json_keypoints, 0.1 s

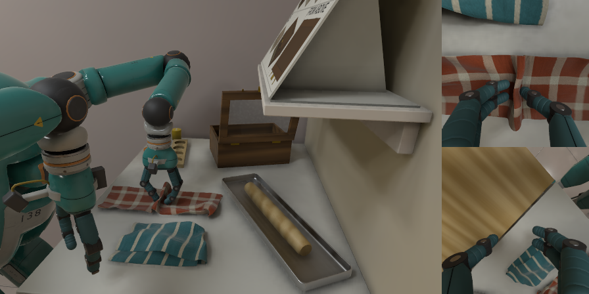R 378 -196 934, 1 0 -100, -76 65 0, 56, tips 0 -37 145, 12 36 147, -12 35 146. L 382 134 838, -1 -2 -100, -100 -6 1, 16, tips 0 16 145, 12 -17 146, -12 -18 146. Base. Camera 648 -545 1269, -15 92 -37, 99 17 2
{"right": {"points": [377.6, -196.3, 1054.3, 406.9, -221.0, 934.4, 349.6, -171.4, 934.2], "thumb": [0.0, -37.1, 145.3], "index": [11.5, 36.1, 146.7], "middle": [-11.5, 35.5, 146.5]}, "left": {"points": [382.8, 135.7, 957.7, 363.8, 132.9, 837.9, 400.0, 135.0, 837.6], "thumb": [0.0, 15.8, 145.4], "index": [11.5, -17.3, 146.4], "middle": [-11.5, -17.9, 146.1]}, "base": [0.0, 0.0, 0.000]}

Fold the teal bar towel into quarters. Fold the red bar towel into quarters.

{"right": {"points": [377.9, -196.2, 1054.4, 407.4, -221.1, 934.5, 349.7, -171.1, 934.3], "thumb": [0.0, -37.2, 145.3], "index": [11.5, 36.7, 146.5], "middle": [-11.5, 36.3, 146.4]}, "left": {"points": [382.7, 136.3, 954.7, 367.0, 133.7, 834.9, 395.1, 135.4, 834.5], "thumb": [0.0, 10.8, 145.4], "index": [11.5, -12.8, 146.4], "middle": [-11.5, -13.9, 146.1]}, "base": [-0.1, 0.1, 0.000]}
